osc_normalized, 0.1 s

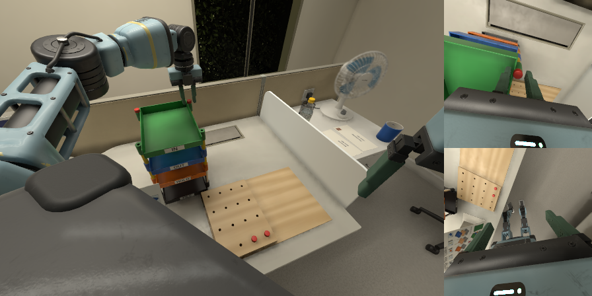R 347 -116 454, 0 0 -100, 0 -100 0, 110. L 581 480 326, 0 0 -100, 80 -60 0, 30. Base. Head 32 44. Camera 129 44 657, 61 38 -69, 53 -85 0

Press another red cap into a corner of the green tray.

[0.000, 0.000, 0.000, 0.000, 0.000, 0.000, -1.00, 0.000, 0.000, 0.000, 0.000, 0.000, 0.000, 0.39, 0.000, 0.000, 0.000, 0.000, 0.000]
